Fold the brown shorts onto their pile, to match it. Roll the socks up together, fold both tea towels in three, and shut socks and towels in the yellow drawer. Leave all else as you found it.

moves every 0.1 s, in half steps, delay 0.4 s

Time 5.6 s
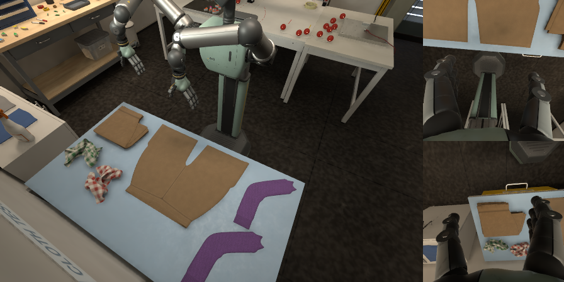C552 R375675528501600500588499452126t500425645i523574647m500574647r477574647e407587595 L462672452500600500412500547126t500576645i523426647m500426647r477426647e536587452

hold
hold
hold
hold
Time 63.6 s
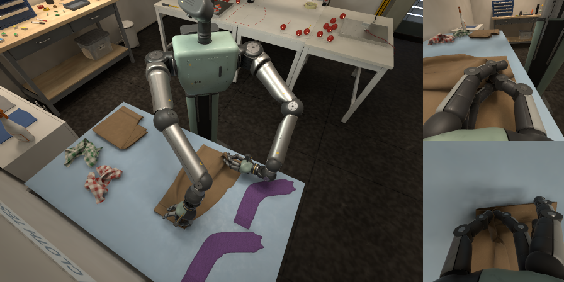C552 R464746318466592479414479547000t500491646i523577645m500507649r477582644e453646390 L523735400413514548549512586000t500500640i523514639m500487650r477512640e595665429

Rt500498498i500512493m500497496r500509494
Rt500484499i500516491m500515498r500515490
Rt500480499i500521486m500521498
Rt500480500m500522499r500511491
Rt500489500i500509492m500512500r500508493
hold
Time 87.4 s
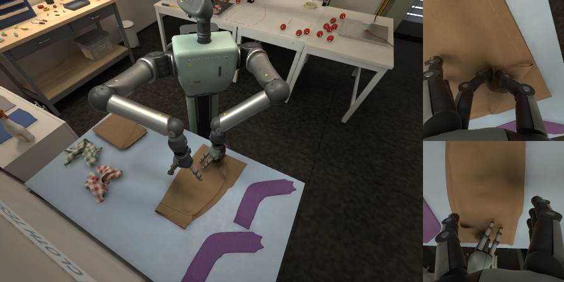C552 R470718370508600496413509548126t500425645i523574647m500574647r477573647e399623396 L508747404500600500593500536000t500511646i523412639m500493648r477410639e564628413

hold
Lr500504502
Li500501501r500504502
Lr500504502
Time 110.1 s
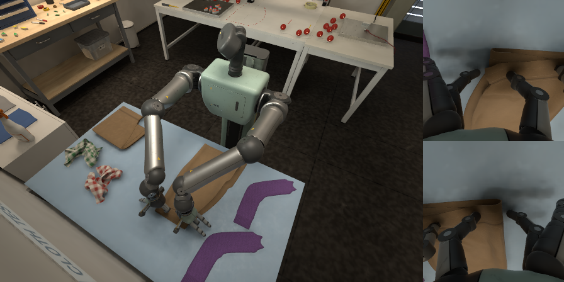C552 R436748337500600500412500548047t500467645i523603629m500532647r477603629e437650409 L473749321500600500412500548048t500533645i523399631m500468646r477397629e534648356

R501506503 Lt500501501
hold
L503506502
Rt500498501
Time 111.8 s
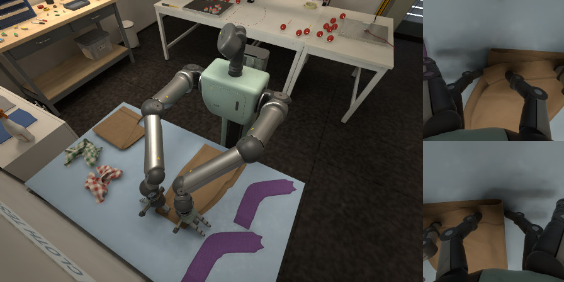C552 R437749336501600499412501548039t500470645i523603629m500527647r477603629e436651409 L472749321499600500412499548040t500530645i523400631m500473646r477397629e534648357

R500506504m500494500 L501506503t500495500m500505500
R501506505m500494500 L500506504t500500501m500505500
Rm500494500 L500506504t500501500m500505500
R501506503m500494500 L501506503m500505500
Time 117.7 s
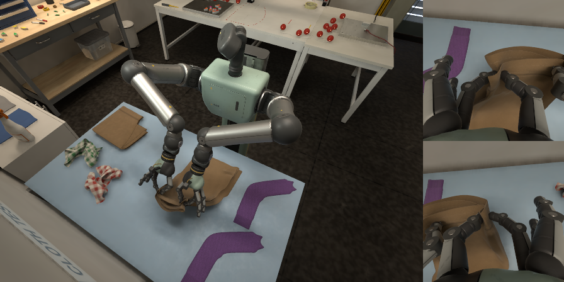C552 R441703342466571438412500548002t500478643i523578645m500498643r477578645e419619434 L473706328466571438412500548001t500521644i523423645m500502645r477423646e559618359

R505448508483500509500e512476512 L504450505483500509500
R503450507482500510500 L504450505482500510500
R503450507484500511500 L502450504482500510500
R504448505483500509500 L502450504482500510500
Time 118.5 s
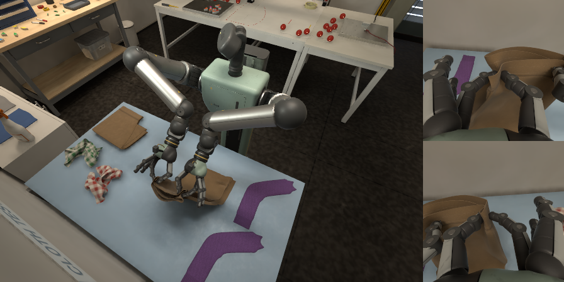C552 R442681344458548423412500548002t500478643i523578645m500498643r477578645e424609440 L473685329458548423412500548001t500521644i523423645m500502645r477423646e560608365

R501448503490500505500e525462524 L502448501490498505500e506480518
R500448504490500505500e520470521 L501448503490500505500e511482513
R502448504490500505500 L501448503490500505500e512484512
R502448501491500507500 L502448501490500505500e509476524
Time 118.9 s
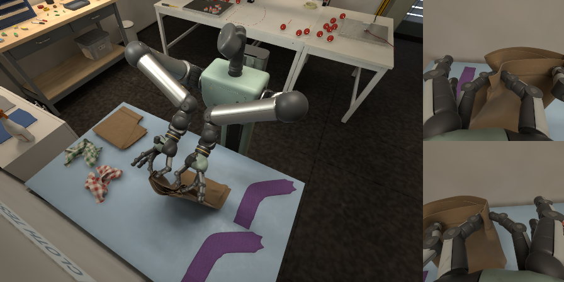C552 R443670344455536418412500548002t500478643i523578645m500498643r477578645e428603443 L473674329455536418412500548001t500521644i523423645m500502645r477423646e561604369

R502448501492500505500 L500448500491500504500e510468534
R501448503491500504500 L501448503491500504500e510472530
R501446503490500505500 L501448503491500507500e511484516
R502446501490500505500 L500448500491500507500e513488510
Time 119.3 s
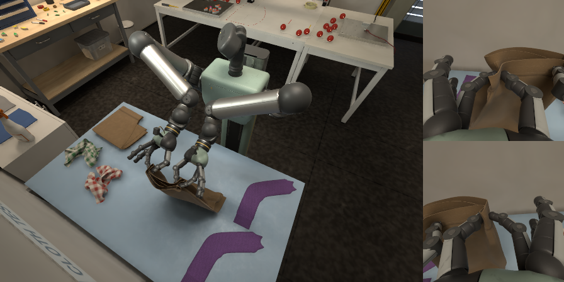C552 R443657344454528416412500548002t500478643i523578645m500498643r477578645e431598447 L473661329454527416412500548001t500521644i523423645m500502645r477423646e563599373

R502448501491500504500 L501448498491500504500
R502448501491500504500 L501448498491500504500
R501448503491500507500 L500446500491500507500
R501448503491500507500 L500446500491500507500
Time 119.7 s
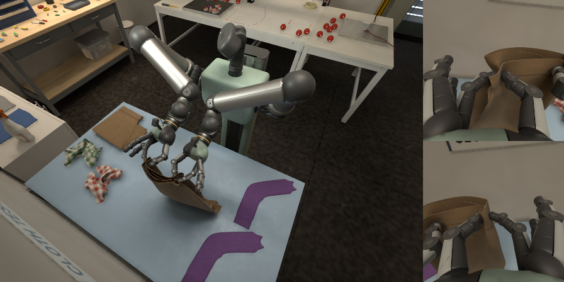C552 R442647344453521414412500548002t500478643i523578645m500498643r477578645e432595451 L473651329453521414412500548001t500521644i523423645m500502645r477423646e566594378

R502448501490500505500 L500446500490500505500
R502448501491500504500 L500448500490500505500t500485495
R502446501491500504500 L500448500490500505500
R500448500490500505500e505492515 L498448499492500505500
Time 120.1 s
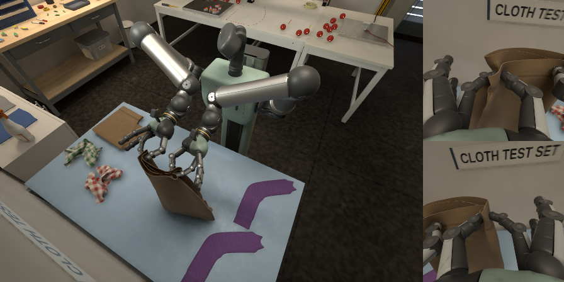C552 R442635344452513413412500548002t500478643i523578645m500498643r477578645e432593455 L473639328452513413412500548001t500521644i523423645m500502645r477423646e569592381

R502460501492500505500 L500460500493500503500m500521487e508504495
R501472503495500504500 L502472501493500503500
R502486501 L502486501
L500494500
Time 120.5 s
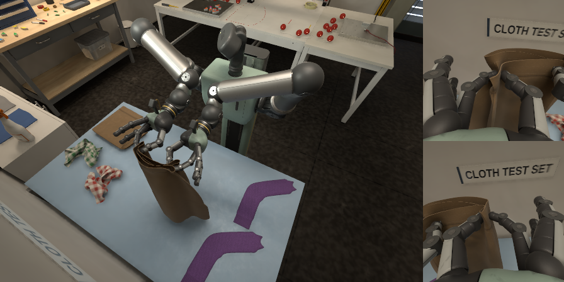C552 R442625344452506412412500548002t500478643i523578645m500498643r477578645e433591458 L472629327452506412412500548001t500520644i523423645m500502645r477423646e571591382

R501498503
Lt500485494
hold
Rt500514495
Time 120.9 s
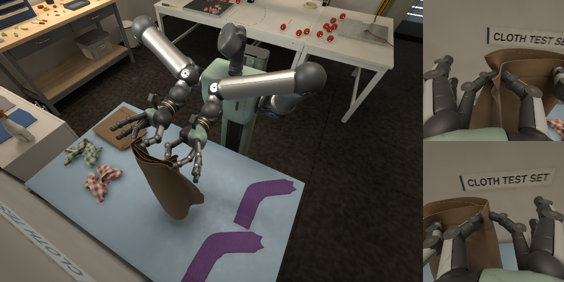C552 R442622343452503412412500548002t500478643i523578645m500498643r477578645e433590459 L472625327452503412412500548001t500520644i523423645m500502645r477423646e572591382

L502498504
hold
hold
L502496504
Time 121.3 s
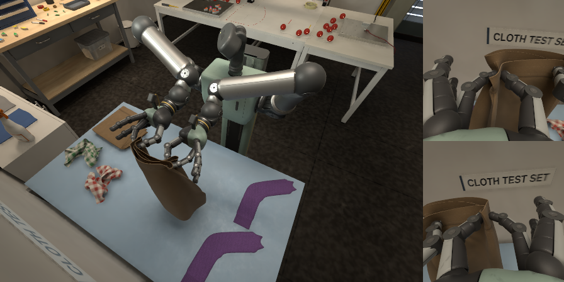C552 R442621344452503412412500548002t500478643i523578645m500498643r477578645e433591460 L472625327452503412412500548001t500520644i523423645m500502645r477423646e572591382

hold
hold
hold
hold
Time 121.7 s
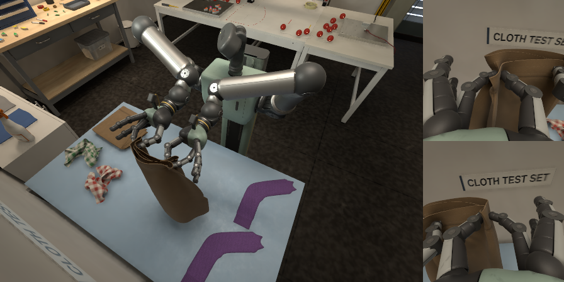C552 R442622344452503412412500548002t500478643i523578645m500498643r477578645e433591460 L472625327452503412412500548001t500520644i523423645m500502645r477423646e572591382

hold
hold
hold
hold
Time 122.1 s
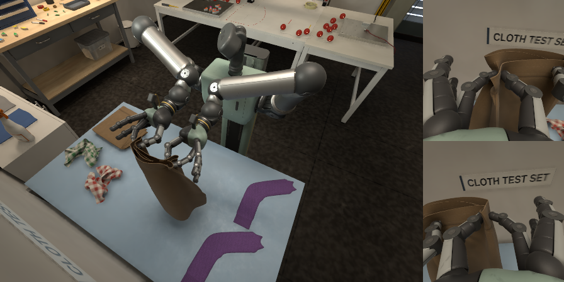C552 R442622344452503412412500548002t500478643i523578645m500498643r477578645e433591460 L472625327452503412412500548001t500520644i523423645m500502645r477423646e572591382

hold
hold
hold
hold
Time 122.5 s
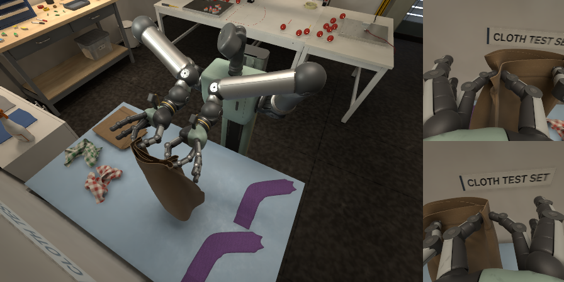C552 R442622344452503412412500548002t500478643i523578645m500498643r477578645e433591460 L472625327452503412412500548001t500520644i523423645m500502645r477423646e572591382

hold
hold
hold
hold
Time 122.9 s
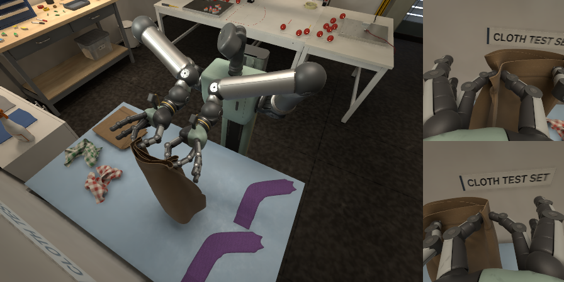C552 R442622344452503412412500548002t500478643i523578645m500498643r477578645e433591460 L472625327452503412412500548001t500520644i523423645m500502645r477423646e572591382

hold
hold
hold
hold
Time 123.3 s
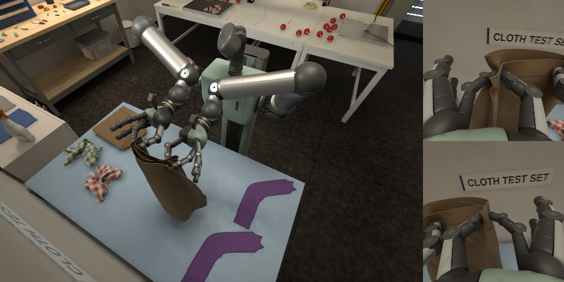C552 R442622344452503412412500548002t500478643i523578645m500498643r477578645e433591460 L472625327452503412412500548001t500520644i523423645m500502645r477423646e572591382

hold
hold
hold
hold
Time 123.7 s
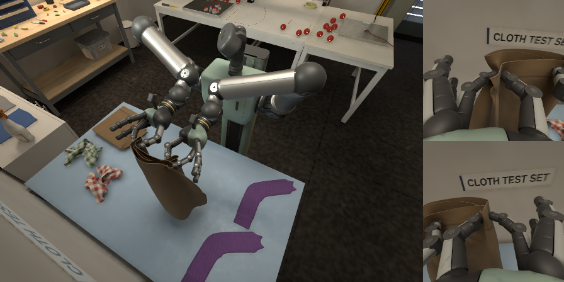C552 R442622344452503412412500548002t500478643i523578645m500498643r477578645e433591460 L472625327452503412412500548001t500520644i523423645m500502645r477423646e572591382

hold
hold
hold
hold
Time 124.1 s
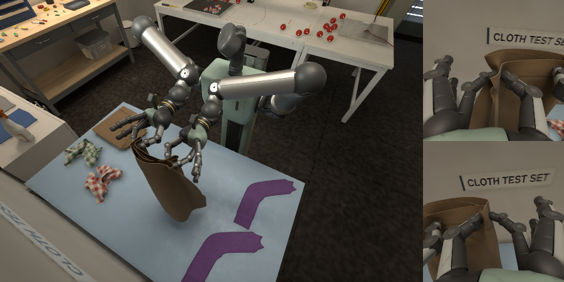C552 R442622344452503412412500548002t500478643i523578645m500498643r477578645e433591460 L472625327452503412412500548001t500520644i523423645m500502645r477423646e572591382

hold
hold
hold
hold
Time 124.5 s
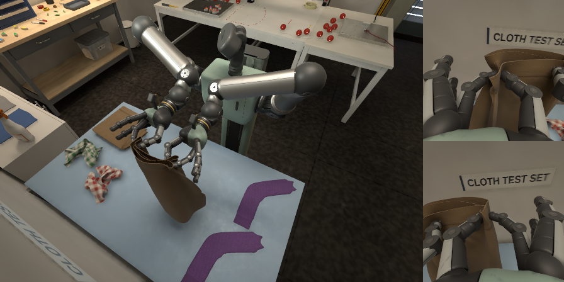C552 R442622344452503412412500548002t500478643i523578645m500498643r477578645e433591460 L472625327452503412412500548001t500520644i523423645m500502645r477423646e572591382

hold
hold
hold
hold
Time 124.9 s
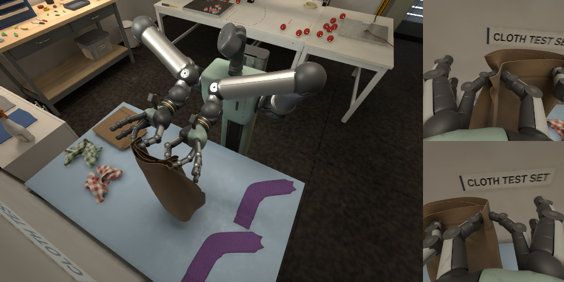C552 R442622344452503412412500548002t500478643i523578645m500498643r477578645e433591460 L472625327452503412412500548001t500520644i523423645m500502645r477423646e572591382

hold
hold
hold
hold
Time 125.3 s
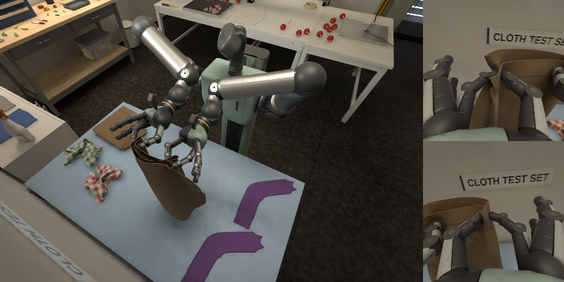C552 R442622344452503412412500548002t500478643i523578645m500498643r477578645e433591460 L472625327452503412412500548001t500520644i523423645m500502645r477423646e572591382

B499498500
B497494500
B494489500
B490483499
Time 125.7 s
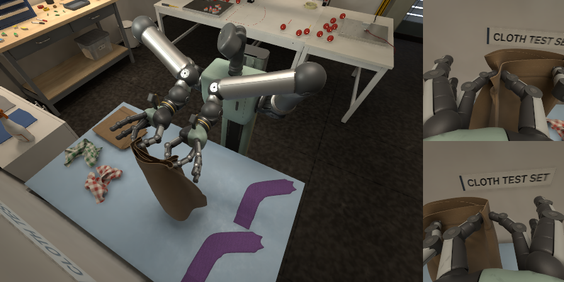C552 R442622344452503412412500548002t500478643i523578645m500498643r477578645e433591460 L472625327452503412412500548001t500520644i523423645m500502645r477423646e572591382

B487477499
B484473500
B482468500
B479463499
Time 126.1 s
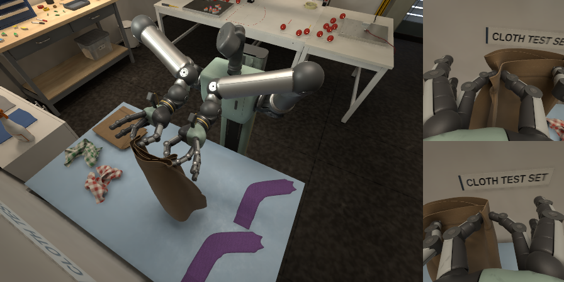C552 R440622347452503412412499548002t500478643i523578645m500498643r477578645e431590464 L470625331452503412412500548001t500520644i523423645m500502645r477423646e570591386

B477459499
B475456499
B473452499
B470448499
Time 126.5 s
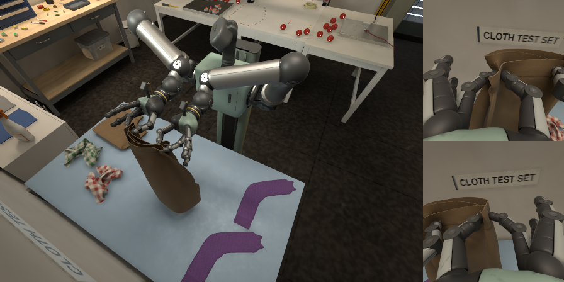C552 R429622363452503413412500548002t500478643i523578645m500498643r477578645e422590478 L460625347452503412412500548001t500520644i523423645m500502645r477423646e561591400

L500498504 B469445500
B467443499
B466441499
B465439499
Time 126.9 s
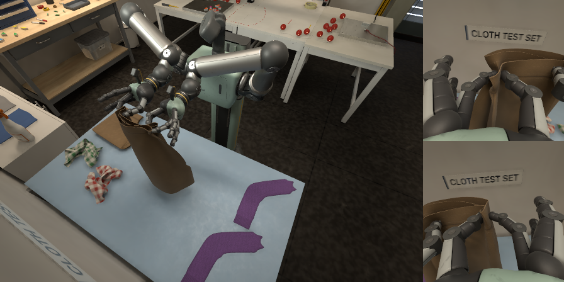C552 R416622385451503413413500549002t500478643i523578645m500498643r477578645e409590498 L446625368452503413412500548001t500520644i523423645m500502645r477423646e548591420

B465438499
B464437499
B464435499
B464437499
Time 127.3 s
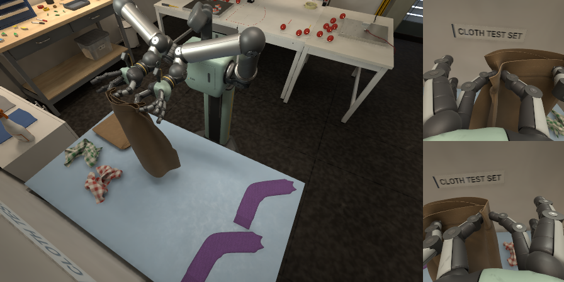C552 R400621411451503413413500549002t500478643i523578645m500498643r477578645e394590524 L430625394451503413413500549001t500520644i523423645m500502645r477423646e532591445

B464437499
R504498500 B464438499
B466439499
B467442499
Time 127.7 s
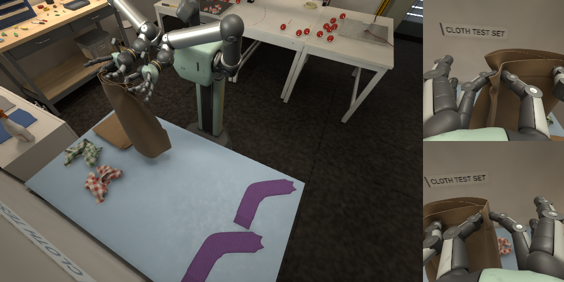C552 R384621435451503413413500549002t500478643i523578645m500498643r477578645e377591551 L414625418451503413413500549001t500520644i523423645m500502645r477423646e515591472

B469445499
B470447499
B472450499
B474454500
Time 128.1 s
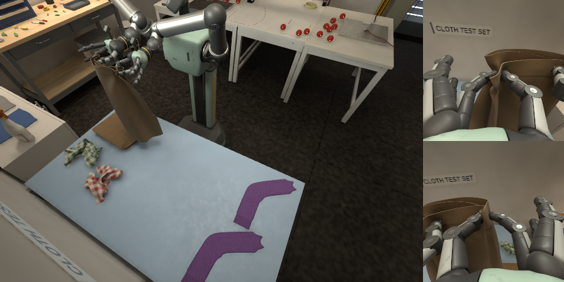C552 R366621465451503413413500549002t500478643i523578645m500498643r477578645e361590578 L396625448451503413413500549001t500520644i523423645m500502645r477423646e499591498

B476459499
B478462499
B481466500
B484472500
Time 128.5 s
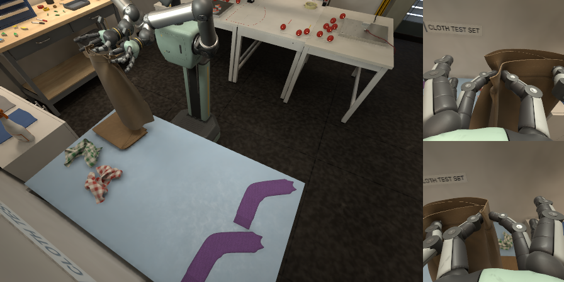C552 R354621484451503413413500549002t500478643i523578645m500498643r477578645e348591599 L384625467451503413413500549001t500520644i523423645m500502645r477423646e486591520

B487477499
B490482500
B493487500
B496492500
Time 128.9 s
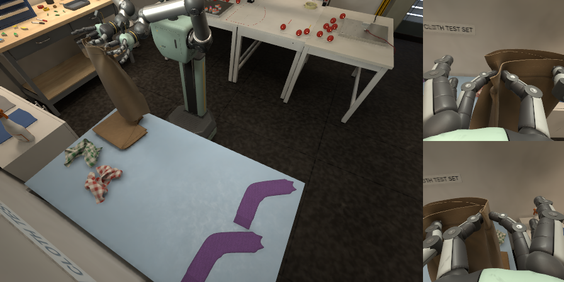C552 R345621499451503413413500550002t500478643i523578645m500498643r477578645e339591614 L375625481451503413413500549001t500520644i523423645m500502645r477423646e477591534

hold
hold
hold
hold
